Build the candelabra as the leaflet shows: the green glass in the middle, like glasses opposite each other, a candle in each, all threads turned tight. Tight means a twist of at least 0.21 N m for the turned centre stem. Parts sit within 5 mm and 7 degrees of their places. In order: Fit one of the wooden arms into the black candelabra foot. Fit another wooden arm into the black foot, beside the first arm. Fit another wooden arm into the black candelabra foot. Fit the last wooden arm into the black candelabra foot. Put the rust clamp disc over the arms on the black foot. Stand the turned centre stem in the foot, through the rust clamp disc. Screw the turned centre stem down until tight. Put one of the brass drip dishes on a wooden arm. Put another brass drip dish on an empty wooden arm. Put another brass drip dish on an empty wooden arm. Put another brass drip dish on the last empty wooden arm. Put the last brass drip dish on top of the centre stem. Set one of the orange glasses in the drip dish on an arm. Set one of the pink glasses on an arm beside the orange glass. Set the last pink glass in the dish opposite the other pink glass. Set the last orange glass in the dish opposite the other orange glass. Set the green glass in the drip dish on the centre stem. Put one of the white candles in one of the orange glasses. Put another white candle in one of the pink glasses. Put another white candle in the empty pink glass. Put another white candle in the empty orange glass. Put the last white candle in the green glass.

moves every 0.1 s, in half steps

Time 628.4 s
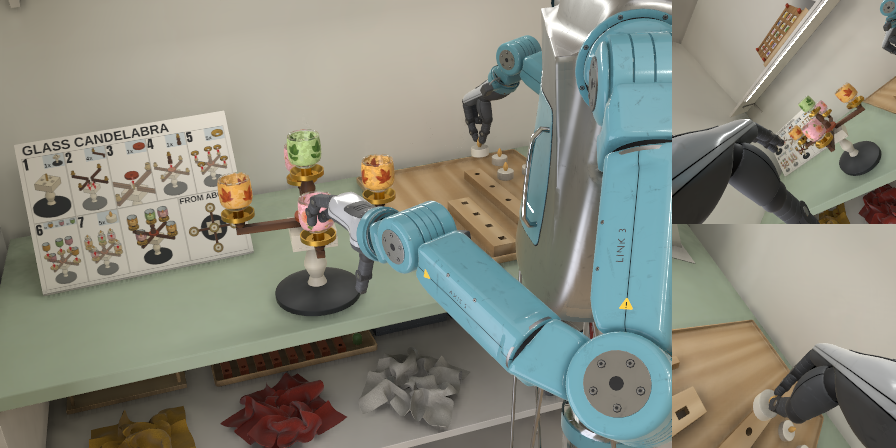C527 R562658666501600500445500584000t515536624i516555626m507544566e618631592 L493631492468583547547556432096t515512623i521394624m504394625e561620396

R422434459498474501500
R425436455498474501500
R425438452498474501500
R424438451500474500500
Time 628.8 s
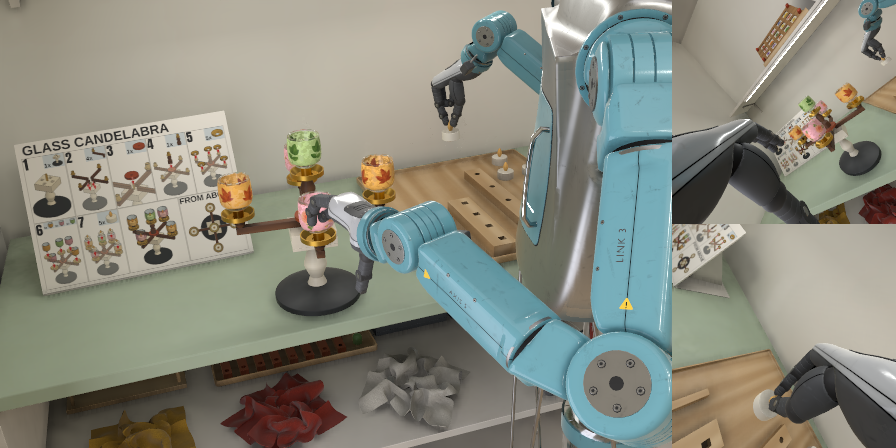C527 R543642655500600500428500570000t515536624i516555626m507544566e613629601 L493631492468583547547556432096t515512623i521394624m504394625e561620396

R425438448500474500500
R427440444498474501500
R430442440498474501500
R430444438498474501500
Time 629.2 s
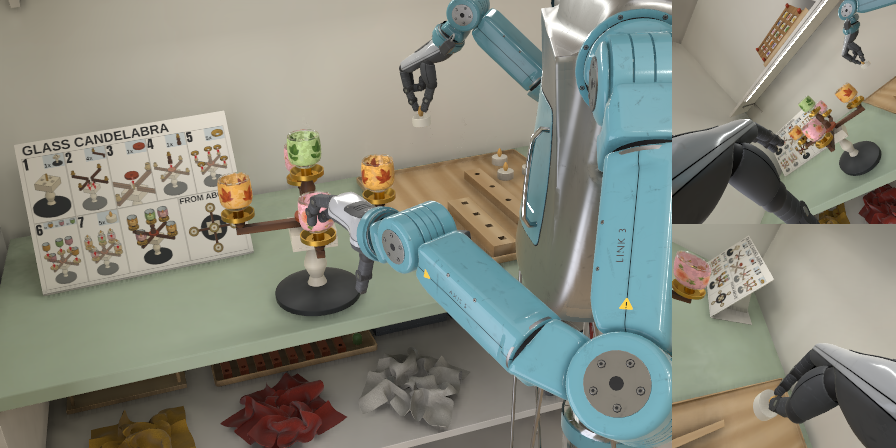C527 R528629642500600500416500554000t515536624i516555626m507544566e603626610 L493631492468583547547556432096t515512623i521394624m504394625e561620396

R432446434498474501500
R433448431499474503500e446468541
R435448430501474502500e461448558
R439450425500474500500e461434562
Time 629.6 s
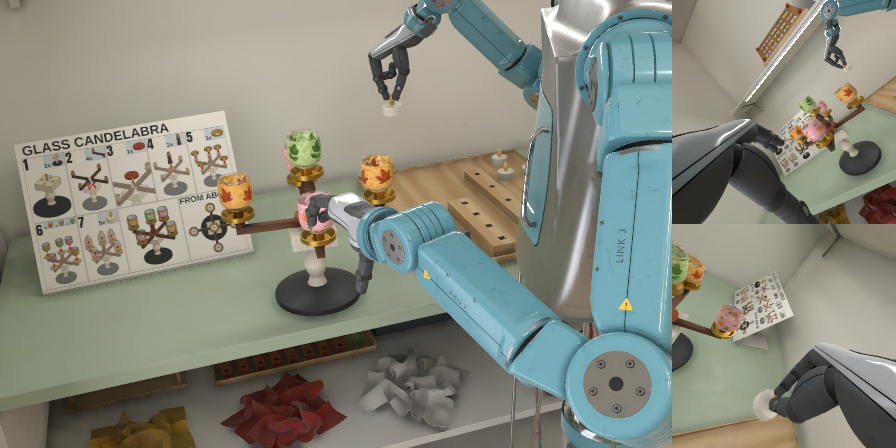C527 R515619629500600501408500539000t515536624i516555626m507544566e592618621 L493631492468583547547556432096t515512623i521394624m504394625e561620396

R441452421498474501500e454430555
R441456417497474502500e442440539
R442460416498474501500e434444527
R445462412498474501500e423460508
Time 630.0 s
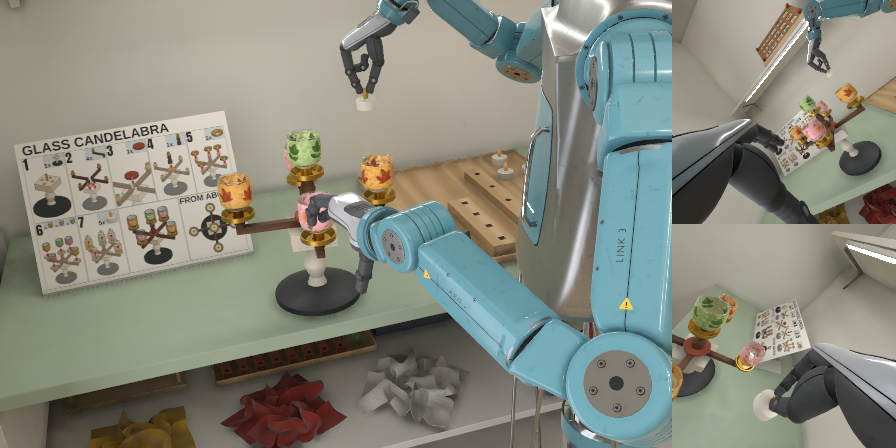C527 R501608609501600501402500518000t515536624i516555626m507544566e579604630 L493631492468583546547556432096t515512623i521394624m504394625e561620396

R449464407497474502500e417470495
R452468405497474502500e417478484
R456472403498474501500e420476477
R458478399498474501500e421478472
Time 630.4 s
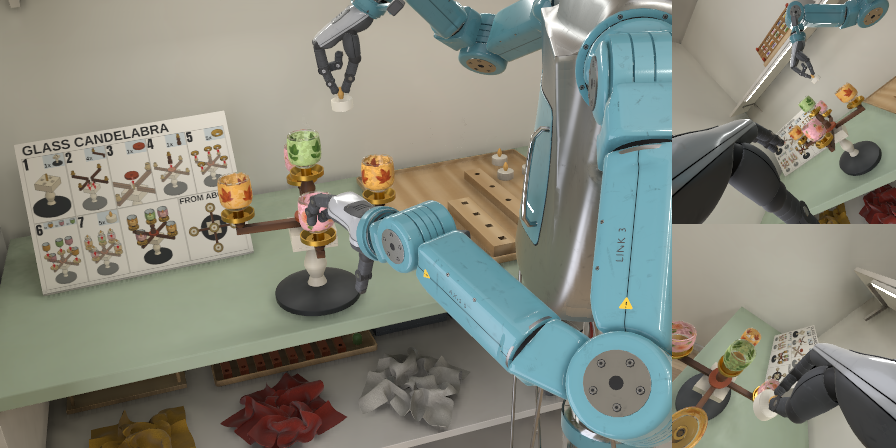C527 R491602589500600501400500499000t515536624i516555626m507544566e561598627 L493631492468583546547556432096t515512623i521394624m504394625e561620396

R463484396498474501500
R467490395498472501500
R472494395498472501500e437488457
R476504394498474501500e447488457
